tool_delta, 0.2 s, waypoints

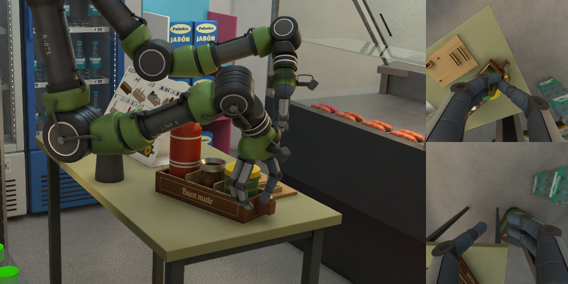R 105 461 1202, 0 100 0, -79 0 -62, 32, tips 0 -25 145, 12 24 146, -12 24 146. L 193 415 1604, 1 100 6, -4 6 -100, 0, tips 0 8 144, 12 -4 146, -12 -11 146. Base. Camera 666, 1 28 96, 100 -5 0

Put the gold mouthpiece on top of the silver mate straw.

R500500500500500500499t500500499i500498499m500500500 L479526482501499489500t500491496i500502499m500514494 B500501500
